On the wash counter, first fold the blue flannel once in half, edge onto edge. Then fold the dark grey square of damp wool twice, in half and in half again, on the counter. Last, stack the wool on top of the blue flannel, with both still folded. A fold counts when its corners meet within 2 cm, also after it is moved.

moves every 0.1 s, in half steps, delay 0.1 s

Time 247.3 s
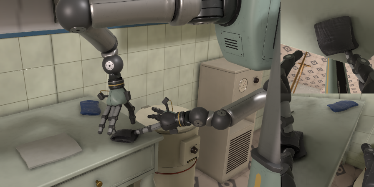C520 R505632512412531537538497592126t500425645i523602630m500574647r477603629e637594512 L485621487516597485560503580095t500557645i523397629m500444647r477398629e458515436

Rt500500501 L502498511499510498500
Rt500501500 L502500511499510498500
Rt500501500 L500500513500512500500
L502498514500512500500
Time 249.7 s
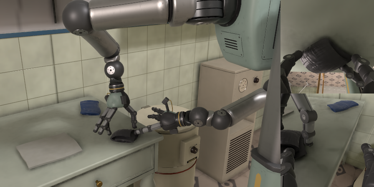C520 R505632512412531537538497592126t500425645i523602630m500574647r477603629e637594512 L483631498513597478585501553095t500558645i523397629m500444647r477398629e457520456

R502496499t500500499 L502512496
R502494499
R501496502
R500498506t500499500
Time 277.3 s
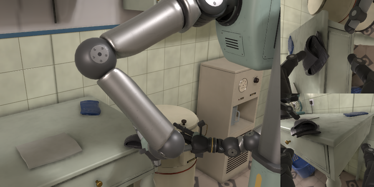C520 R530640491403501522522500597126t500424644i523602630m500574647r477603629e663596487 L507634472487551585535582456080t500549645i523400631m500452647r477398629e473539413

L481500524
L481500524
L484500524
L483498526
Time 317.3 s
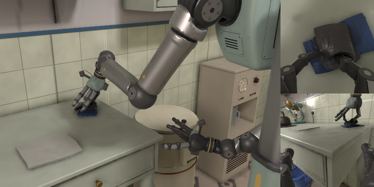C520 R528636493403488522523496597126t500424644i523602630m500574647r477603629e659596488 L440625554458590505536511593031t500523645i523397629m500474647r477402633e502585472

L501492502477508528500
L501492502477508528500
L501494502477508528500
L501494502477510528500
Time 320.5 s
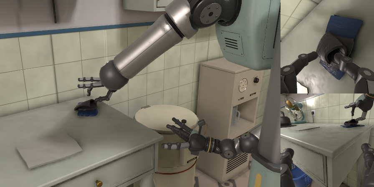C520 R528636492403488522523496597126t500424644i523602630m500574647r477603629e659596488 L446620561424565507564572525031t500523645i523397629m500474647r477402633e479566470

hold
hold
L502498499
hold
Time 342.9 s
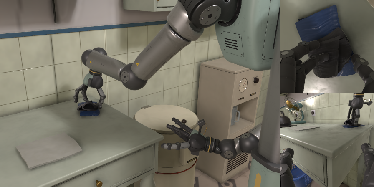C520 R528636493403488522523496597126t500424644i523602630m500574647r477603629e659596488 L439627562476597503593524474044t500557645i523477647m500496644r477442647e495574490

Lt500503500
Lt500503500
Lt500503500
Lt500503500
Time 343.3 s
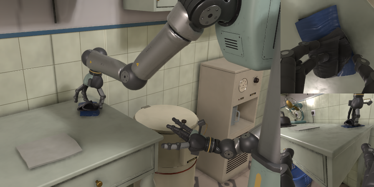C520 R528636493403488522523496597126t500424644i523602630m500574647r477603629e659596488 L439627562476597503593524474047t500560645i523477647m500496644r477442647e495574490

Lt500503500
Lt500503500
Lt500503500
L502496499500502500500t500503500
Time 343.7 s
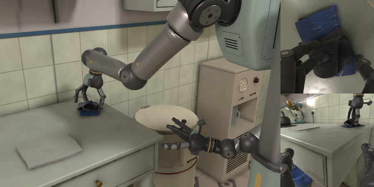C520 R528636493403488522523496597126t500424644i523602630m500574647r477603629e659596488 L439627562476597503593524474050t500564645i523477647m500496644r477442647e495574490

L502496499501508492500t500503500
L500496497501518480500t500503500
L500496497503526476500t500503500
L502496499504530478500e488474523
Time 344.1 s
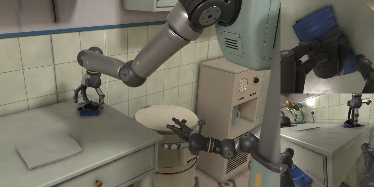C520 R528636493403488522523496597126t500424644i523602630m500574647r477603629e659596488 L439627562488599507592514463054t500567645i523477647m500496644r477442647e494570494

L503496497507532478500e494482518
L503496497510534481500e496486514
L502498496511534485500
L499496496511532485500e484482506
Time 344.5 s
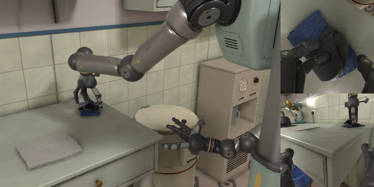C520 R528636493403488522523496597126t500424644i523602630m500574647r477603629e659596488 L439627562504599514581505441055t500568645i523477647m500496644r477442647e492567497

L499496496511532488500
L500498497509534489500
L500498497508534491500
L500496497506532492500
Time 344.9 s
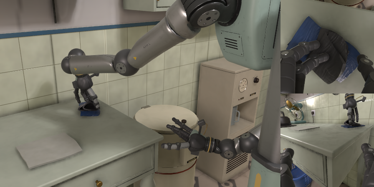C520 R528636493403488522523496597126t500424644i523602630m500574647r477603629e659596488 L438627561517597519564503423055t500568645i523477647m500496644r477442647e486561497

L500496497505532496500
L500498497502530499500
L502498496500518500500
hold
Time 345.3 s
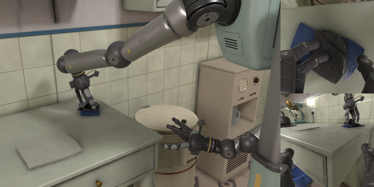C520 R528636493403488522523496597126t500424644i523602630m500574647r477603629e659596488 L438627561523596516547504412055t500568645i523477647m500496644r477442647e482555497

hold
hold
Lt500489502
Lt500486503
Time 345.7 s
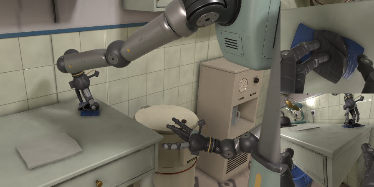C520 R528636493403488522523496597126t500424644i523602630m500574647r477603629e659596488 L438627561523596516547504412053t500567645i523477647m500496644r477442647e482555497

Lt500486503
Lt500486502
Lt500486501
Lt500488500
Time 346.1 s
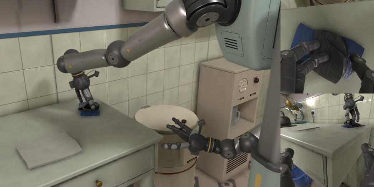C520 R528636493403488522523496597126t500424644i523602630m500574647r477603629e659596488 L438627561523596516547504412037t500550648i523477647m500496644r477442647e482555497

Lt500491500
Lt500492499
Lt500493499
Lt500494498
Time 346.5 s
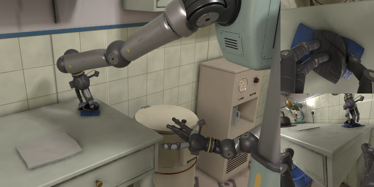C520 R528636493403488522523496597126t500424644i523602630m500574647r477603629e659596488 L438627561523596516547504412027t500540648i523477647m500496644r477442647e482555497

Lt500495498
Lt500495498
Lt500496498
Lt500497499
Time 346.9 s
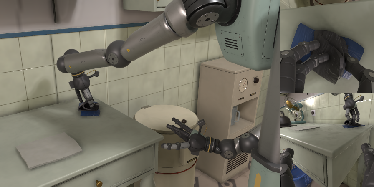C520 R528636493403488522523496597126t500424644i523602630m500574647r477603629e659596488 L438627561523596516547504412022t500535646i523477647m500496644r477442647e482555497

hold
hold
Lt500508500
hold
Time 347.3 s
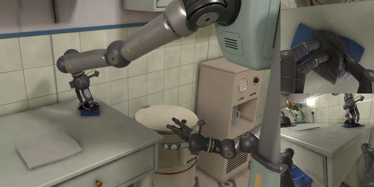C520 R528636493403488522523496597126t500424644i523602630m500574647r477603629e659596488 L438627561523596516547504412021t500534645i523477647m500496644r477442647e482555497

hold
hold
hold
hold
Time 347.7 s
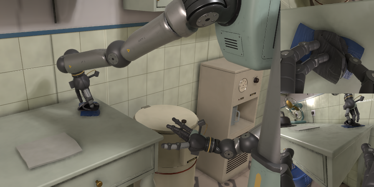C520 R528636493403488522523496597126t500424644i523602630m500574647r477603629e659596488 L438627561523596516547504412027t500541645i523477647m500496644r477442647e482555497

hold
hold
hold
L504492499505502506500
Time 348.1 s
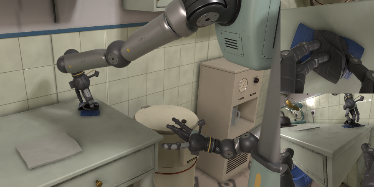C520 R528636493403488522523496597126t500424644i523602630m500574647r477603629e659596488 L438627561523596516547504412027t500541645i523477647m500496644r477442647e482555497

L506488500512502511500e530542495
L507486499517500517500e549560495
L507486496520498520500e557564493
L509484495521498524500e565566489
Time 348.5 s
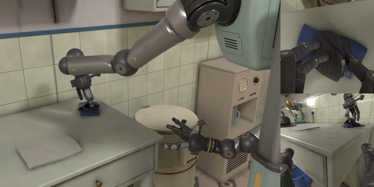C520 R528636493403488522523496597126t500424644i523602630m500574647r477603629e659596488 L438624561511595528546520413027t500541645i523477647m500496644r477442647e491566496

L508486493521498524500e565564481
L506492495513498515500
hold
hold
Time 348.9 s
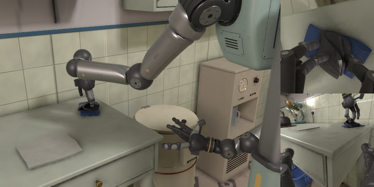C520 R528636492403488522523496597126t500424644i523602630m500574647r477603629e659596488 L439623560500593537544533417027t500541645i523477647m500496644r477442647e500575493

L502494493509498508500e522522486
L504488489517496517500
L505486488519496518500e543544455
L502486487520496520500e537542444
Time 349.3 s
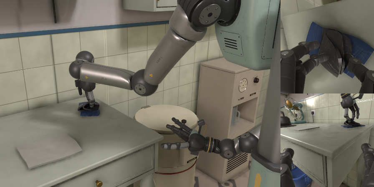C520 R528636493403488522523496597126t500424644i523602630m500574647r477603629e659596488 L439621559491589545542545421027t500541645i523477647m500496644r477442647e507582488

L501490492520494523500
L499492496518492524500
L499492498517492522500
L498492501516494518500
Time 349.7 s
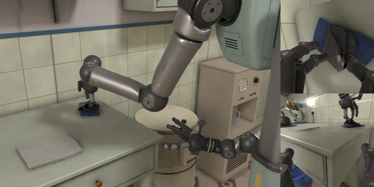C520 R528636492403488522523496597126t500424644i523602630m500574647r477603629e659596488 L438619558474579555537561430027t500541645i523477647m500496644r477442647e514590471

L498494507510496512500
L496496511
L496498514
L495496512503500500500
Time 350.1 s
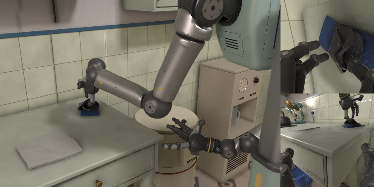C520 R528636493403488522523496597126t500424644i523602630m500574647r477603629e659596488 L437619561469575558535566434027t500541645i523477647m500496644r477442647e514591467

L498492510503498500500
L502488509501494502500
L508486506498490501500
L510488502500488500500
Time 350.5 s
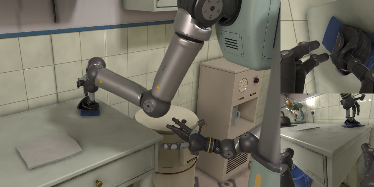C520 R528636493403488522523496597126t500424644i523602630m500574647r477603629e659596488 L436617563466574557538567436028t500541645i523477647m500496644r477442647e514591467

L514492501500484500500
L517496498500482500500
L519498497500480500500
L517500496501480502500
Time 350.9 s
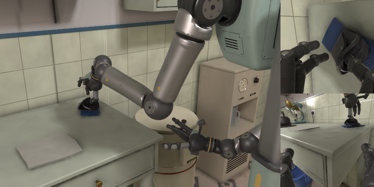C520 R528636493403488522523496597126t500424644i523602630m500574647r477603629e659596488 L439616563459575553546567441028t500541645i523477647m500496644r477442647e515592464

L512500495
L506498498498496501500
L503498500
L500498500500500500500
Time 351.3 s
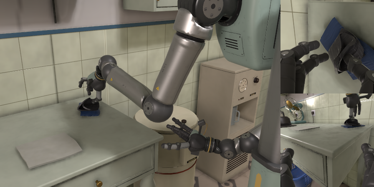C520 R528636492403488522523496597126t500424644i523602630m500574647r477603629e659596488 L440616562456575550549567444028t500541645i523477647m500496644r477442647e514592461

L502498499
hold
L502496499502500499500
L496498498505500493500
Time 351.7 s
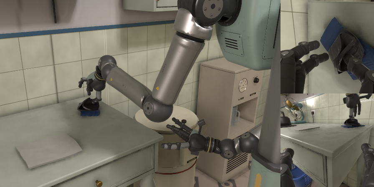C520 R528636493403488522523496597126t500424644i523602630m500574647r477603629e659596488 L440616562456575551549567444028t500541645i523477647m500496644r477442647e515592461

L490500498508500488500
L486498496510500484500
L486500496508500482500
L486500496510498484500
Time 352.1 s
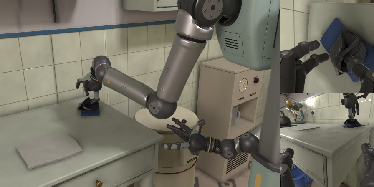C520 R528636493403488522523496597126t500424644i523602630m500574647r477603629e659596488 L437617562465576555557564448028t500541645i523477647m500496644r477442647e519592471

L488498495510496484500
L488498492511494485500
L488498492511492485500
L488500492511492485500
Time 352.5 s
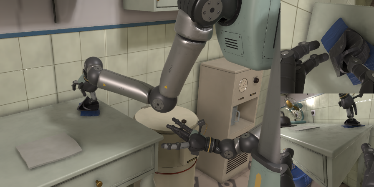C520 R528636493403488522523496597126t500424644i523602630m500574647r477603629e659596488 L434617561471575560566561456028t500541645i523477647m500496644r477442647e521590480

L486498493509494487500
L486498493509494487500
L489498494512492487500
L491500492512490487500
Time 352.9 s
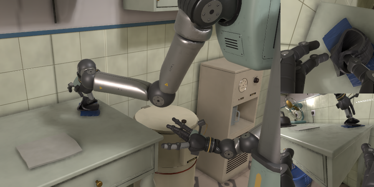C520 R528636493403488522523496597126t500424644i523602630m500574647r477603629e659596488 L431618559476572565574557465028t500541645i523477647m500496644r477442647e519588486

L489498491514490488500
L488498489514492488500
L490498488512492490500
L495498494508494493500
